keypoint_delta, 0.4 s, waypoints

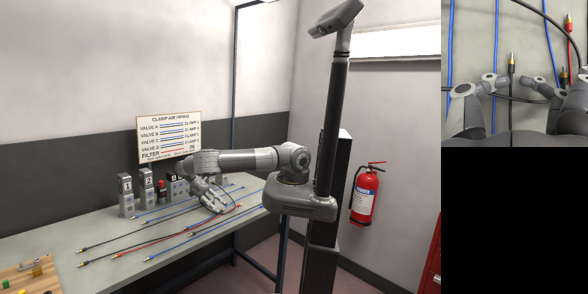R -53 710 1338, 46 86 24, 63 -12 -77, 17, tips 0 -21 158, 30 125 157, 0 19 160, -30 126 156. Base. Camera 720, 1 27 96, 100 -2 0

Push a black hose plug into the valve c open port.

R500505499507499493495502507t500504501i500500500m500495500r500499501 B500500500
